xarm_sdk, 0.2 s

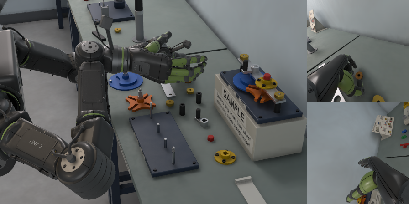R 489 -224 482, 90 44 4, 43 -88 -21, 96, tips 15 -12 123, 21 106 124, 4 106 125, -13 107 122, -28 104 102. L 717 392 24, 36 -19 -91, -49 -87 -2, 24, tips 17 -20 106, 16 -74 108, 6 -44 74, -10 -40 66, -21 -39 59. Base. Camera 143 -1241 1027, 22 81 -54, 96 -26 -1
right.set_servo_cartesian([488.9, -224.2, 482.4, -80.4, -77.5, -73.4])
right.set_gripper_position(850)
right.move_thumb(14.9, -12.0, 123.1)
right.move_index(21.1, 105.6, 124.2)
right.move_middle(3.9, 106.3, 125.3)
right.move_ring(-12.5, 106.7, 121.6)
right.move_little(-28.2, 104.4, 102.2)
left.set_servo_cartesian([716.6, 391.6, 23.5, -178.9, -24.2, -30.0])
left.set_gripper_position(215)
left.move_thumb(16.5, -19.7, 106.2)
left.move_index(16.4, -74.3, 107.8)
left.move_middle(6.4, -43.7, 74.0)
left.move_ring(-9.9, -40.3, 65.8)
left.move_little(-21.2, -39.0, 59.4)
base.move(0.0, 0.0, 0.0)

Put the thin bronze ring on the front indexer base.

right.set_servo_cartesian([489.0, -224.2, 482.4, -80.2, -77.6, -73.7])
left.set_servo_cartesian([719.3, 392.8, 12.2, -178.9, -24.1, -30.0])
left.set_gripper_position(214)
left.move_thumb(15.9, -19.7, 107.0)
left.move_index(15.9, -74.1, 107.8)
left.move_middle(6.1, -43.7, 74.3)
left.move_ring(-9.9, -40.3, 66.0)
left.move_little(-21.1, -39.1, 59.8)
base.move(0.0, -0.1, 0.0)
